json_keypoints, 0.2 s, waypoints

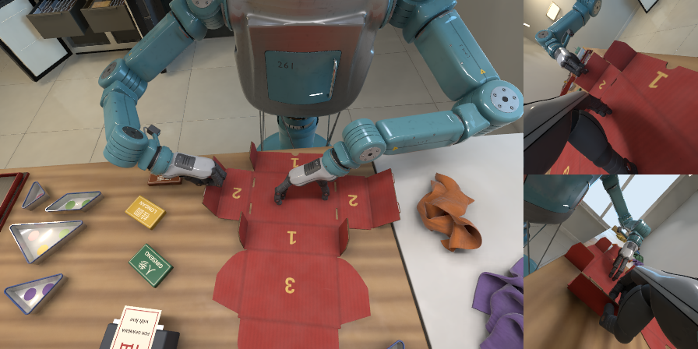R 487 -206 56, 0 20 -98, 0 98 20, 0, tips 18 36 105, 20 50 107, 6 44 69. L 486 18 16, 19 -1 -98, -9 100 -3, 96, tips 16 9 122, 21 -98 126, 4 -106 126. Base. Camera 808 -10 633, -52 -11 -84, -10 99 -7
{"right": {"points": [487.7, -229.6, 173.2, 487.2, -216.0, 53.6, 487.2, -196.3, 57.5], "thumb": [17.9, 36.3, 105.4], "index": [20.0, 50.4, 107.5], "middle": [6.0, 44.2, 69.5]}, "left": {"points": [463.5, 19.0, 133.7, 481.0, 75.8, 14.5, 491.8, -39.6, 17.5], "thumb": [15.9, 9.5, 122.2], "index": [20.9, -98.2, 125.9], "middle": [4.2, -106.5, 125.7]}, "base": [0.0, 0.0, 0.000]}

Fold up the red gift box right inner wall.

{"right": {"points": [488.4, -161.6, 213.7, 487.8, -174.8, 94.0, 487.8, -154.8, 93.5], "thumb": [18.9, 46.3, 100.2], "index": [21.1, 40.9, 100.7], "middle": [6.0, 44.1, 65.0]}, "left": {"points": [463.9, 18.9, 118.6, 480.3, 72.3, 0.8, 490.2, -29.2, 0.3], "thumb": [20.1, 8.2, 122.8], "index": [22.9, -89.1, 128.1], "middle": [4.1, -107.0, 125.7]}, "base": [-0.1, -0.1, 0.000]}
